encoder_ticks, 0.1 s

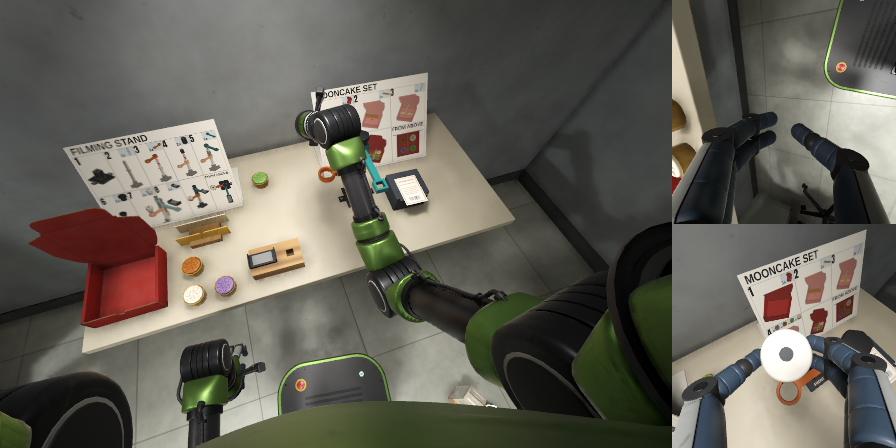R joints -17 25 105 9 -73 109, 720 -82 1136, 69 -29 -67, -35 -94 5, 42, tips 0 -28 144, 12 31 146, -12 32 146. L joints 3 -43 129 0 -103 -1, 211 229 828, 38 2 -92, -92 -4 -38, 15, tips 0 17 145, 12 -16 147, -12 -15 146. Torso joints 682. Camera 99 -9 1672, 50 -8 -86, -16 -99 0
1860,2331,3239,2152,1217,3291,42,0,-28,144,12,31,146,-12,32,146,2086,1557,3515,2045,875,2041,15,0,17,145,12,-16,147,-12,-15,146,682

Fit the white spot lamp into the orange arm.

1836,2278,3248,2170,1201,3379,28,0,4,130,12,2,137,-12,2,136,2086,1557,3515,2045,875,2041,15,0,17,145,12,-15,147,-12,-16,147,682
